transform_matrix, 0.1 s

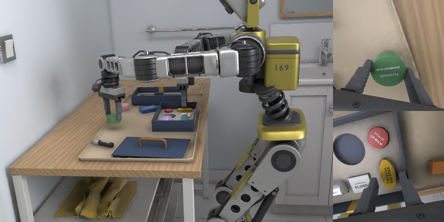R 318 -122 59, 0 0 -100, 11 -99 0, 37. L 559 81 61, 0 0 -100, 87 -49 0, 57. Base. Camera -18 1411 534, 25 -92 -31, -97 -25 -5
right matrix: 0.994 0.110 0.000 0.318 0.110 -0.994 0.000 -0.122 0.000 0.000 -1.000 0.059; gripper: 0.037
left matrix: 0.489 0.872 0.001 0.559 0.872 -0.489 0.002 0.081 0.002 0.000 -1.000 0.061; gripper: 0.057
base: 0.000 0.000 0.000

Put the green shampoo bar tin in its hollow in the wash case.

right matrix: 0.994 0.109 0.000 0.328 0.109 -0.994 -0.001 -0.134 0.000 0.001 -1.000 0.082
left matrix: 0.516 0.856 -0.004 0.528 0.856 -0.516 0.000 0.059 -0.002 -0.003 -1.000 0.088; gripper: 0.053
